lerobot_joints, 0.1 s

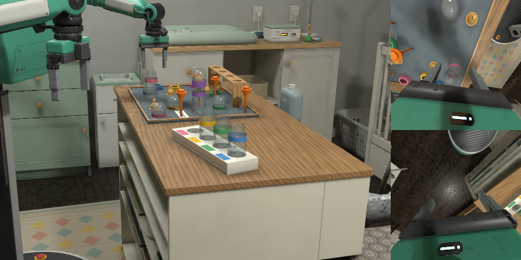R joints 91 64 -81 131 -83 97 -113, 420 -270 1097, 0 0 -100, 0 100 0, 110. L joints 81 123 -94 126 -93 79 -48, 235 599 995, -1 1 -100, -78 -62 0, 72. Torso joints 690. Base. Camera 1117 -1316 1385, -33 90 -30, 94 35 1
{"right_j1.pos": 90.9, "right_j2.pos": 64.4, "right_j3.pos": -80.8, "right_j4.pos": 131.4, "right_j5.pos": -82.9, "right_j6.pos": 97.2, "right_j7.pos": -112.5, "right_grip.pos": 100, "left_j1.pos": 81.3, "left_j2.pos": 122.9, "left_j3.pos": -93.6, "left_j4.pos": 126.0, "left_j5.pos": -93.3, "left_j6.pos": 78.6, "left_j7.pos": -48.2, "left_grip.pos": 65, "t1.pos": 690.1, "forward.pos": 0.0, "left.pos": 0.0, "turn_left.pos": 0.0}

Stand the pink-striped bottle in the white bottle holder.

{"right_j1.pos": 90.8, "right_j2.pos": 64.4, "right_j3.pos": -80.8, "right_j4.pos": 131.4, "right_j5.pos": -83.1, "right_j6.pos": 97.1, "right_j7.pos": -112.6, "right_grip.pos": 100, "left_j1.pos": 81.3, "left_j2.pos": 126.5, "left_j3.pos": -94.2, "left_j4.pos": 123.0, "left_j5.pos": -92.4, "left_j6.pos": 78.0, "left_j7.pos": -54.3, "left_grip.pos": 65, "t1.pos": 691.7, "forward.pos": 0.0, "left.pos": 0.0, "turn_left.pos": 0.0}
